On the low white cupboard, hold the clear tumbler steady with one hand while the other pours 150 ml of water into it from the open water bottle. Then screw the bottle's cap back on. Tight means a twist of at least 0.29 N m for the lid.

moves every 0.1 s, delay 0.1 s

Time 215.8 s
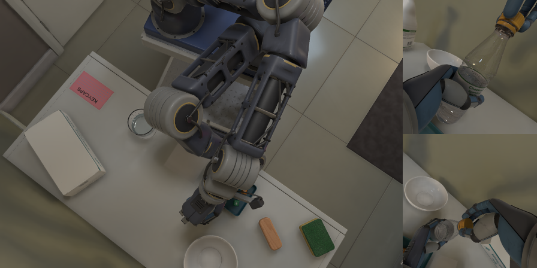C578 R499704246500600500429500430020t508522604i520550604m503559606r489551602e542639342 L494738246404518480480502598036t514483604i519434605m503436607r490431602e485671299

hold
Rt518544474i499480491m501479490
hold
R500499501500500500500
hold
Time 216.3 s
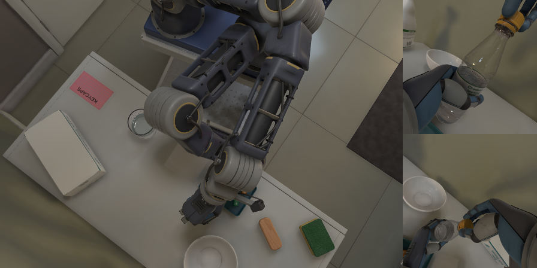C578 R499704246500600500426500433021t509521604i518552605m503558606r489550602e543640342 L494738246404518481481502598034t514482603i518434605m503437607r491431602e485672299

hold
hold
R500499501500500500500
Lt504473492i499509499m500515495r500505499
hold
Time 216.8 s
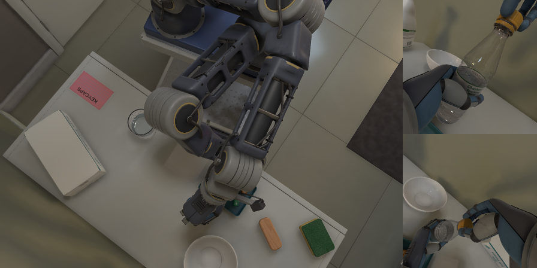C578 R500704246500600499428499431021t510521604i519552605m504558606r489550602e542640342 L494738246404518480481502598034t514482603i518433605m503436607r491431602e485672299

hold
Rt516543474i497479490m500482492r501494498
Rt509523492i498490496m500490496r500497499
Rt500499500i499500500m501500500r500501500
Rt500497500i499503500m500502500r500502500
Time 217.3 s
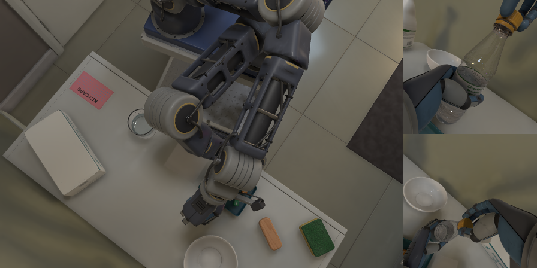C578 R500704246500600499428499431021t510522604i520551605m503558606r489550602e542640342 L494738246404518480481502598034t515482603i518434605m503437607r491432602e485672299

Rt502496500i500504500m500504500r500504500
Rt503490499i500512500m499510499r500514499
Rt503491500i499514500m499511499r500515499
Rt502495500i498514499m500507499r501513499
Rt501500501i498505500m500499500r501504500
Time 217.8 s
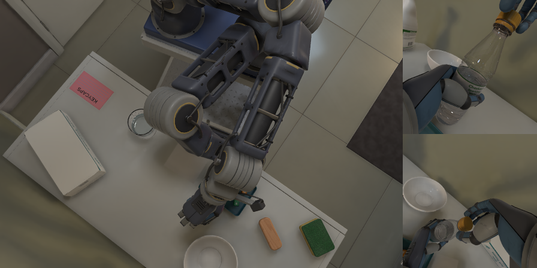C578 R500704246500600499427499431041t511512604i520563605m503568605r489563602e542640342 L494738246404518479479502598034t516482603i518434605m503437607r490432602e485671299

Ri499499500m500495500
Rt501502500
hold
hold
R499497502500500499500t500492500i500507500m500508500r500507500 Lt500481496i499507500m501511497r500503500
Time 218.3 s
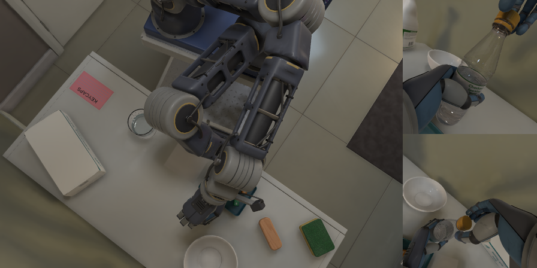C578 R500704246500600499427499432041t512513604i518566605m503566605r490567602e542640342 L494738246404518479479502598034t516482603i518434605m503437607r490432602e485671299

R498494503500499499500t500481500i500519500m500520500r500518500 L500500501t500494499i500502500m500503499r500501500
R497491503499495498500t500478499i500521500m500522500r500519500 L501500501t500501500i500499500m500499500r500499500
R498488503498491497500 Lt500503500i500497500m499497500r500497500
R497487504497489497500i500506499r500507500 L501500501t500504500i500495500m500494500r500495500
R495487504496489498500r500505500 Lt498517501i500482500m500482499r500486500
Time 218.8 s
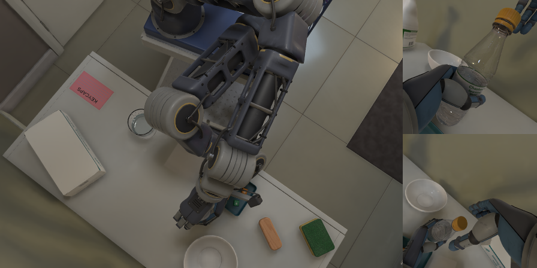C578 R499701247503600498432501426081t513492604i518587605m503587605r490586602e538634343 L494738246404518479479502598041t516486604i518431605m503434607r490430602e485671299

R493487505496489497500m500501500 L502499501t497527498i500479498m500473497r500484500
R492488505497489497500r500501500 Lt497524497i500484497m500481498
R490488506497488497500 L501499502t498511498i500493497r499493500
R489489507497488497500 Lt499501500i500499500m501500500r499496500
R487489508497489497500 L501499501
